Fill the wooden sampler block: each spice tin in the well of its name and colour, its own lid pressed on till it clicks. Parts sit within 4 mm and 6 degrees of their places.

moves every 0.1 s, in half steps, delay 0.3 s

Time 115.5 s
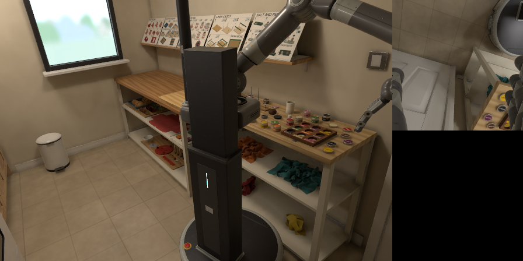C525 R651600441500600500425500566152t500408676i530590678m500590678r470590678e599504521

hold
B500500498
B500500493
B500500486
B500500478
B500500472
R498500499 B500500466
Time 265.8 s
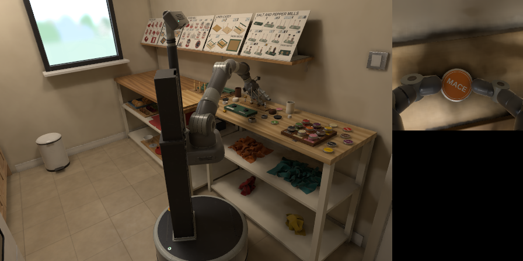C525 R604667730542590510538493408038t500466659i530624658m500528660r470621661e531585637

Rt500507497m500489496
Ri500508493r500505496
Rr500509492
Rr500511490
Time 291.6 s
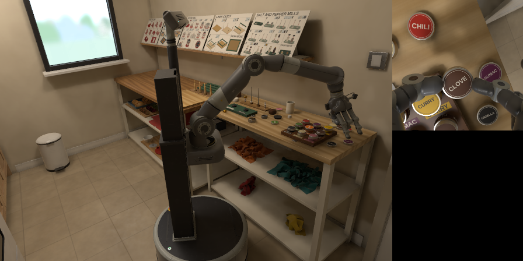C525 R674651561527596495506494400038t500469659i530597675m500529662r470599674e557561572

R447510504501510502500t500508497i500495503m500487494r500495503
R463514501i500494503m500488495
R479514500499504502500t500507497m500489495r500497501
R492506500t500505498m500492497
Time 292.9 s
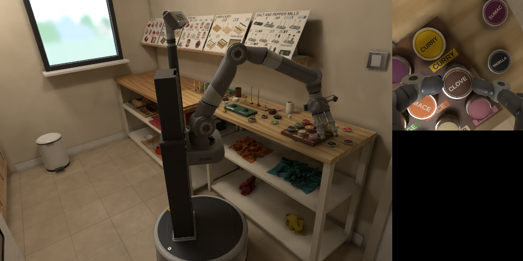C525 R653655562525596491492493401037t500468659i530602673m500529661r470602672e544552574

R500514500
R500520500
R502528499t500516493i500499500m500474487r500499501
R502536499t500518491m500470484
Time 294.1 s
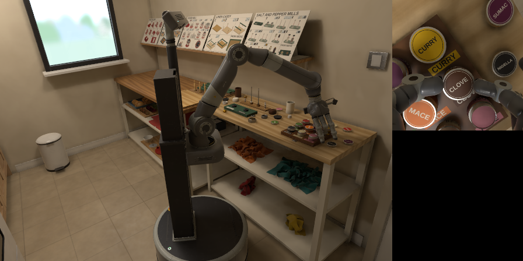C525 R653658562526596492492493401038t500469658i530595676m500531660r470594676e545553575

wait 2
Rt500515493m500475489
R500502500t500500499m500499500
Rt500498500m500501500
Rt500497500m500503500
Rt500496500m500505500
Rt500492502i500509496m500508505r500509496
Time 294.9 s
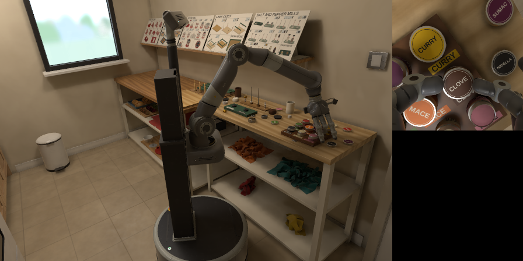C525 R653658562525596491492493401038t500469658i530594676m500530661r470594676e545553575

Rt500493503i500519490m500505503r500519490
Rt500496503r500520488
Rt500498502i500519488r500516489
Ri500512491r500513490
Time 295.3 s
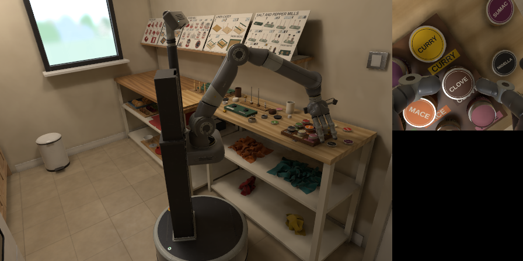C525 R653658562525596491492493401049t500464659i530599674m500537663r470599674e545553575

R500494500i500510492r500509493
R500486500r500506495
R505478494500496500500i500503497
R515474489501490502500i500505496
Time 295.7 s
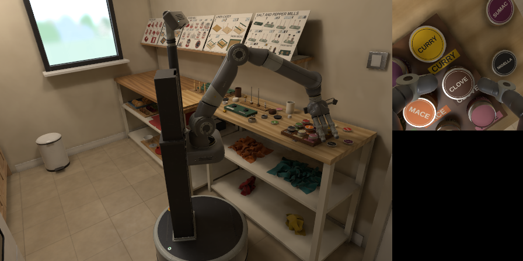C525 R653658562525596491492493401053t500461662i530620661m500537664r470620660e545553575

R529476479501486504500
R539484471499480504500
R550490464500474506500
R557494462500470506500
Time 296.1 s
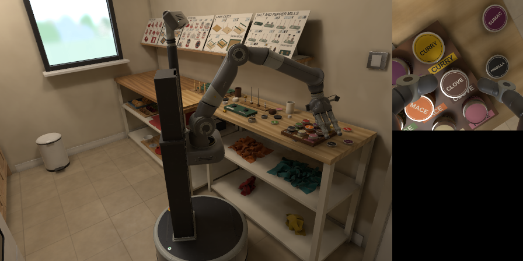C525 R657653560524597493499493400053t500461662i530622660m500537664r470624657e547554573

R559502459500468506500
R559506459498468507500
R555514460498470507500
R548524466498474507500
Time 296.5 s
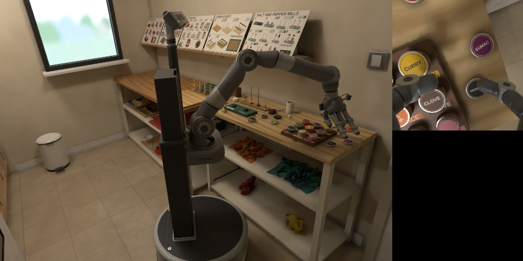C525 R667651553521598497519493402053t500461662i530623659m500537664r470624657e555560568

R534530475499480504500
R519532486498488501500
R509522495499492498500
R504510499
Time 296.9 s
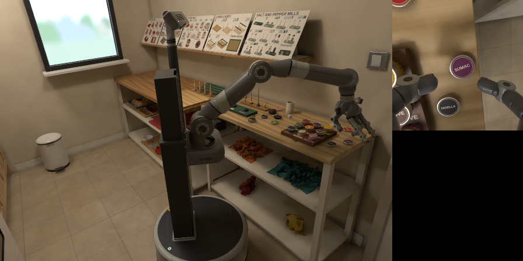C525 R678655545515599499540493409053t500461662i530623658m500537664r470624657e570573562

R500502500500500500500
hold
hold
hold
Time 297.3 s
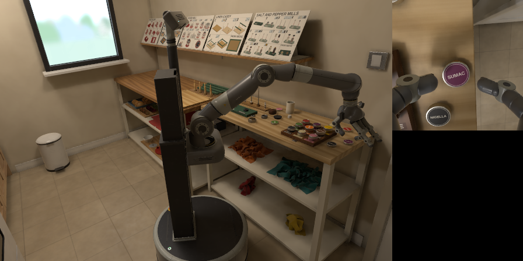C525 R680659544515599500545493411053t500461662i530623658m500537664r470624657e573577559

R501510498
R502520499
R500528500
R500526500
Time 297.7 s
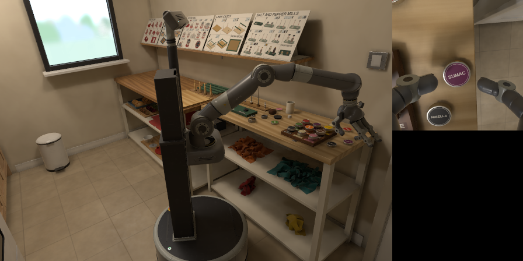C525 R680659544515599500545493411053t500461662i530623658m500537664r470624657e573577560

R500522500
R500516500
R500508500
hold
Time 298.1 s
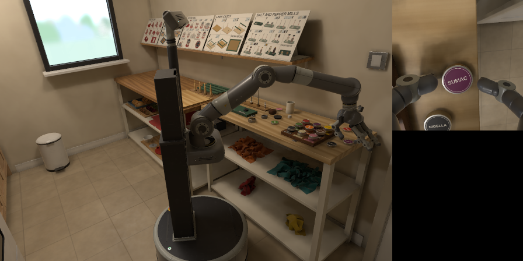C525 R680665544515599500544493411053t500461662i530623658m500537664r470624657e574578560

hold
Rt500508496m500495496
Rt500510496
Rm500495497
Rt500500499m500496499
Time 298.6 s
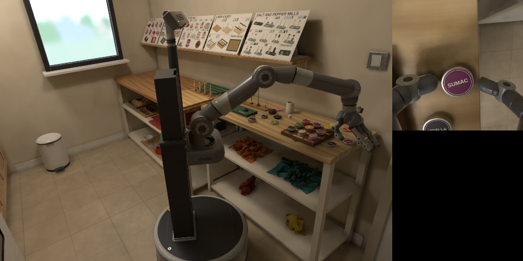C525 R680666544515599500545493411051t500462661i530623658m500536663r470624657e574579560

Rm500495500
Rt500501501m500495500
R498496501t500506500i500501499m500497499r500499501
R498488501t500513497i500498502m500489495r500494505
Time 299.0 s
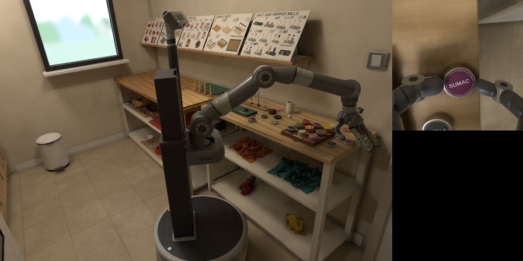C525 R680667544515599500544493411039t500469657i530623658m500531660r470624657e575579560

R498476501500498500500t500518493i500494505m500479489r500493506
R499464502500492500500i500491507m500476488r500492506
R495456510500486500500i500491507r500492506
R488450522500480500500i500494504m500478489r500492506
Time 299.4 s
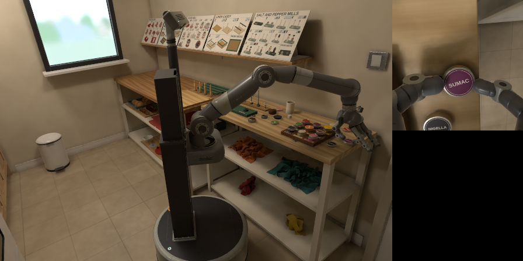C525 R680664544515599500545493411038t500470659i530620661m500531661r470620661e574578560

R479454540500474500500t500515493i500497502m500479490r500492505
R470464553500470500500t500514493r500492505
R466478560500468500500m500480490r500492505
R465488563501468502500m500480491r500492505
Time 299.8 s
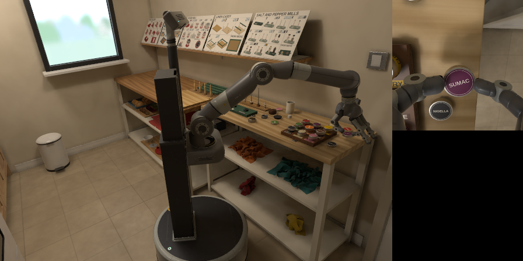C525 R677654549515599502558493419038t500471659i530607671m500532661r470611668e570573560

R467496562501466502500r500492505
R467500562500466500500i500502499r500494503
R465500563500468500500
R464500567501468502500
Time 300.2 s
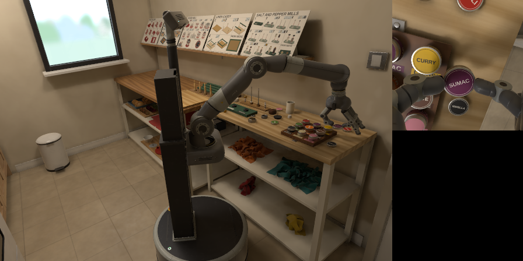C525 R671651561514599505574493433038t500471659i530606672m500532661r470602673e564567563

R464502565501470502500t500513494r500497501
R466506559500474500500
R473508548500480500500
R481514535501486502500
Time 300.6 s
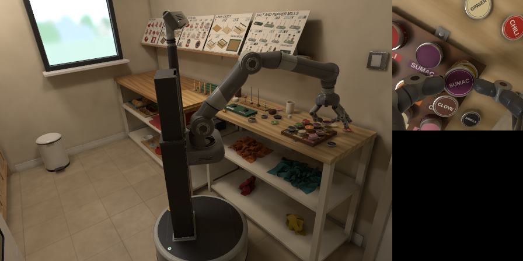C525 R662651577512599509590493457038t500471659i530607671m500532661r470597676e557561566

R489514520501492502500
hold
hold
hold
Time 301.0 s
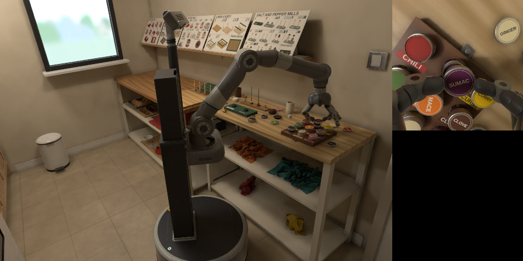C525 R657654586511599510594493468038t500471659i530608671m500532661r470595676e555559568

hold
R498506501t500519490i500502499m500471485r500503499
R496510501t500527484m500461475r500502499
R498512501m500460474r500501500
R500510500t500528483i500499500r500499500
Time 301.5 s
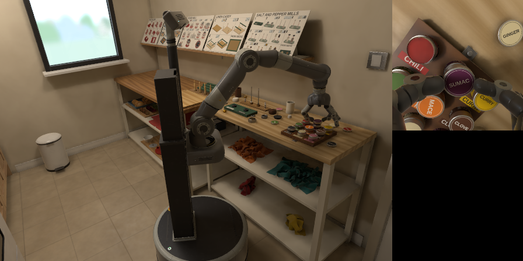C525 R657654586510599510595493468038t500471659i530608671m500531661r470595676e555559568

R500510500r500498501
R500512500i500501499
R500518500
R501522502
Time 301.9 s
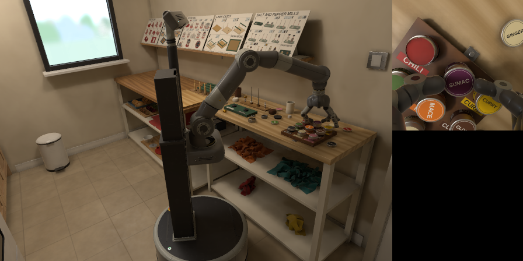C525 R657656586510599510595494468037t500471659i530607671m500532661r470597676e555559568

R501532502
R501538502
R502540501
R502536501t500526486
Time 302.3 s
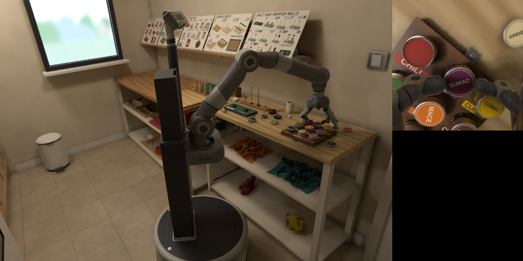C525 R656658586511599511594493468038t500471658i530603674m500533661r470595676e556560568

R502526501
R502516501
R502508499
R502502499
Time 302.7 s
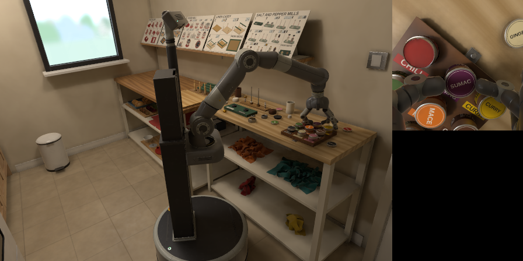C525 R656658586512599510594492468038t500472657i530603674m500534660r470595676e556560568

R502502499
R502502499
hold
hold
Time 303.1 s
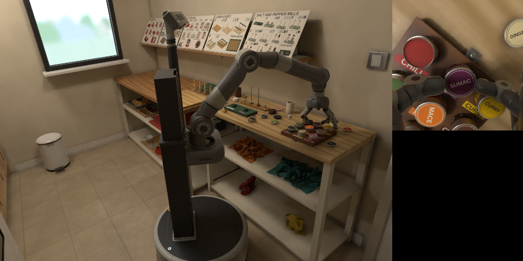C525 R656658586510599510594494468038t500472658i530603674m500533660r470595676e556560568

Rt500514494i500503498m500477490
Rt500500499i500501500m500499500
R502502499t500498500m500501500
Rt500497500m500503501
Rt500496500m500505503
Rt500492503i500506496m500506506r500508496
Rt500492504i500513491m500502502r500517491
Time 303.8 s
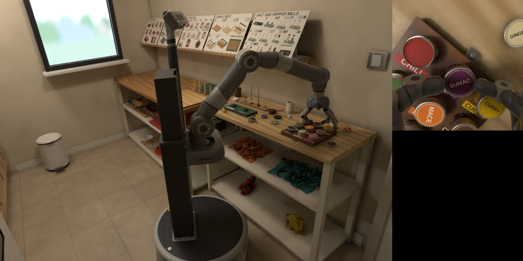C525 R657658586510599510594494468039t500470658i530603674m500533660r470595676e556560568

Rt500494503i500516488r500517490
Ri500512491r500516489
Ri500510492r500513490
Rt500499500r500511491
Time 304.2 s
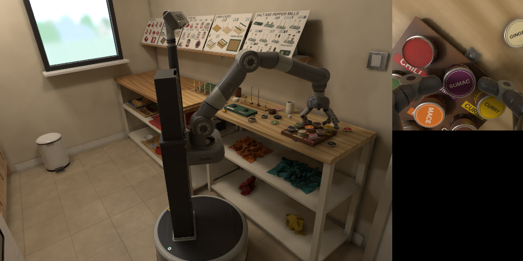C525 R657658586510599510594494468051t500463661i530611668m500538665r470606671e556560568

R500498500i500504497r500507494
R500494500r500504497
R498486501i500501499
R490482507499502498500
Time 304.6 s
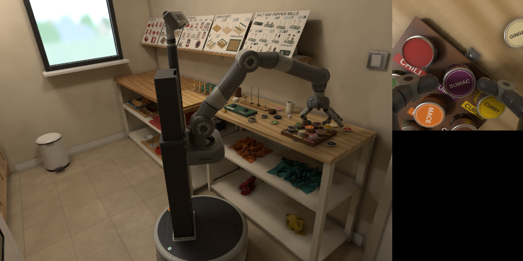C525 R657658586510599510594493468052t500461662i530623658m500537664r470622659e556560568

R476484518501506498500i500502498
R461490531504510499500
R450494540506512498500
R437496548507516496500i500503497
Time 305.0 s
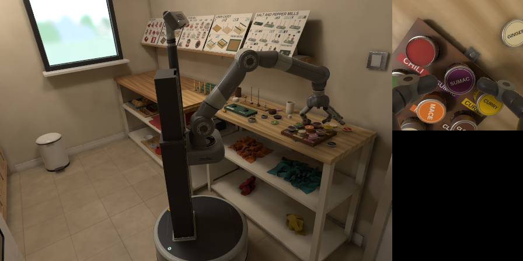C525 R655655587511599510594493467053t500461662i530623659m500537664r470625657e552557569

R427498556509522495500i500503497
R424498559511524495500
R424500559511526495500
R426500560510528493500
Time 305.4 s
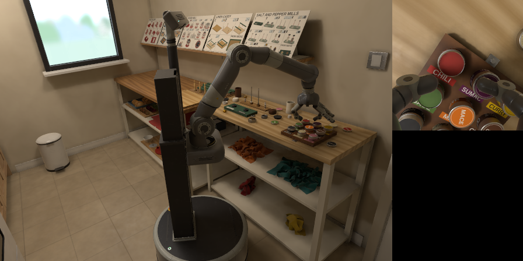C525 R643654597516598513589492456053t500461662i530623659m500537664r470625657e540550570

R429500561510528493500
R437500567510528493500
R451500573508528491500
R468500581507528489500
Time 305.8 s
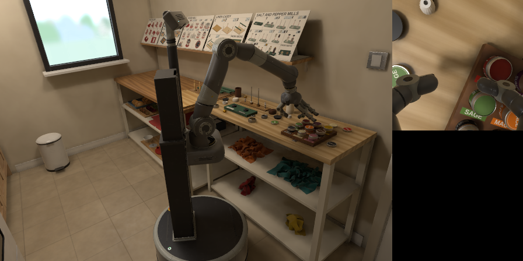C525 R628654609523596517579491440053t500461662i530622659m500537664r470624657e527545571

R487500588507528489500
R507500590507528489500
R521500590507528489500
R527502588507528489500
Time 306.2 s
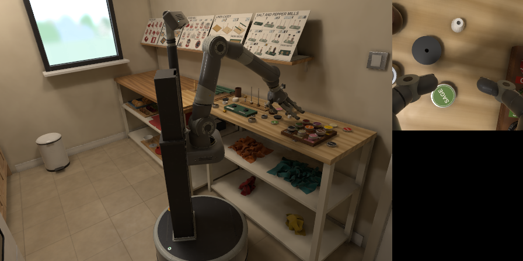C525 R618654625534593517564491423053t500461662i530622659m500537664r470624657e517542573

R527500590507528488500
R530500593507528488500
R530502593505526488500
R531506587503522489500
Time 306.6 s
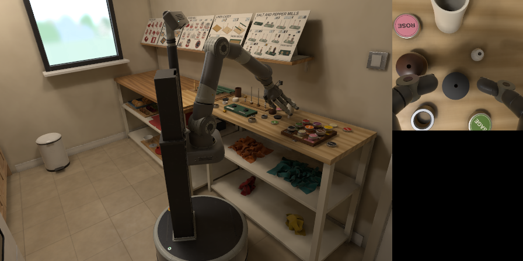C525 R621654645544589513545491411053t500461662i530622659m500537664r470624657e521545583

R526512578503518489500
R519518557501514491500
R512524534500510494500e513526536
R507520515e510514518
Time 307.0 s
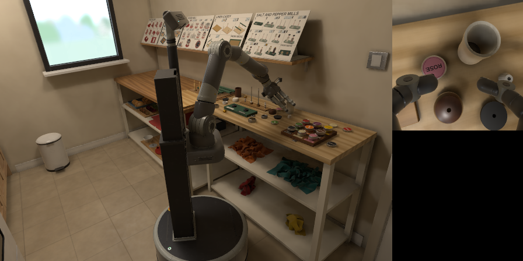C525 R629655667554584505524491403053t500461662i530622659m500537664r470624657e527555605

R503510503
R500502500502500499500
hold
hold
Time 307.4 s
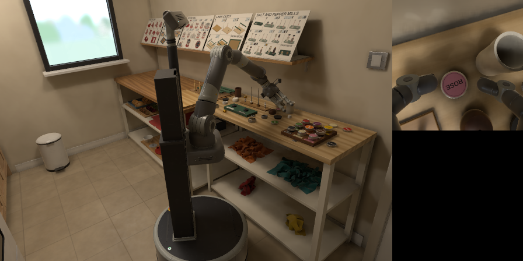C525 R631659674557582502518490402053t500461662i530622659m500537664r470624657e529558610

hold
hold
hold
R499498498
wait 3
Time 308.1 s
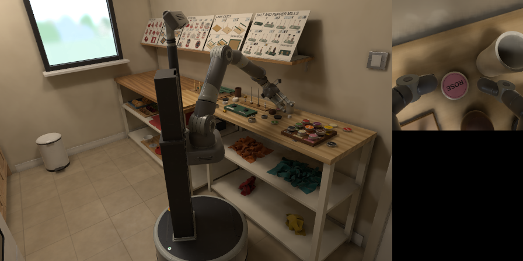C525 R631659674557582502518490402053t500461662i530622659m500537664r470624657e528558610

R498512501
R498522501
R498526501
R500526500
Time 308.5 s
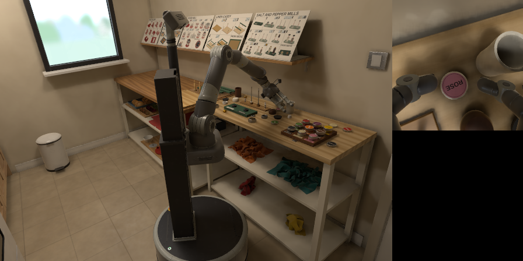C525 R631659674557582502518491402053t500461662i530622659m500537664r470624657e528558610

R500522500
R500516500
hold
hold
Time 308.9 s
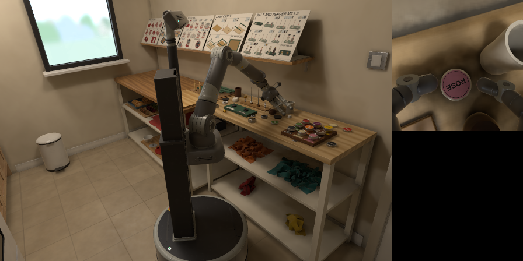C525 R631665674557582502518490402053t500461662i530622659m500537664r470624657e529560612

Rt500503498i500502498m500496496
Rt500504497m500490496
R499506498m500496497
Rt500503499i500503497m500497499
Rm500497500
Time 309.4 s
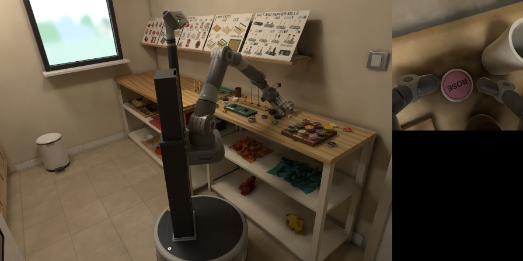C525 R631666674557582503518491402048t500463660i530622660m500534662r470624657e529560613

Rt500502500
Rt500497501m500499500
Rt500500501i500502498m500496498r500499501
Rt500503499i500501499m500493498r500497502
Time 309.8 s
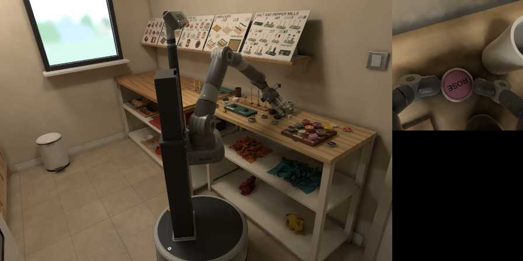C525 R631667674557582502518491402041t500466658i530621660m500530660r470624657e529561613

R500498500i500499500r500496503
R500494500t500505498m500493498r500496503
R499490498t500505498i500500499m500492497r500492506
R499488496500498500500t500506498i500501499m500491497
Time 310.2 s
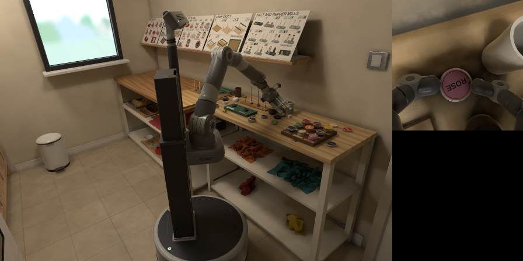C525 R631667674557582502518490402039t500465658i530619662m500528660r470623659e529560613

R498486494i500501499m500490496r500492506
R497484490500498500500t500507498i500501500m500489496r500492505
R496480487500496500500i500499501r500492505
R495476483500494500500i500498501r500492505
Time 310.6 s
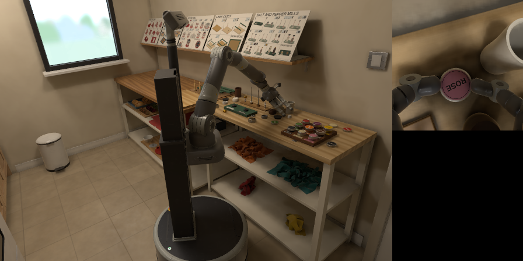C525 R631665673557582503518490402038t500466658i530613667m500527660r470614665e529559611

R494468473500492500500t500506498i500496502m500490496r500492505
R493462458500490500500t500505498i500496502m500491496r500492505
R494458433500484500500i500494504r500493504
R494464412500480500500t500506498i500492505m500490496
